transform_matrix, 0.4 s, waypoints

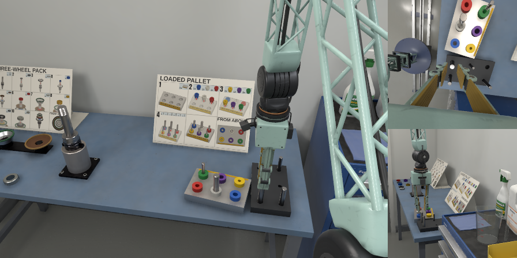R 136 -521 134, -1 0 -100, 0 -100 0, 34. Base. Camera 216 220 816, 16 -81 -56, -98 -17 -2
matrix: 1.000 0.002 -0.006 0.136 0.002 -1.000 0.003 -0.521 -0.006 -0.003 -1.000 0.134; gripper: 0.034
base: 0.000 0.000 0.000

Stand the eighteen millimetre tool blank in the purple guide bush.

matrix: 1.000 0.000 0.000 0.136 0.000 -1.000 0.000 -0.521 0.000 0.000 -1.000 0.099; gripper: 0.009
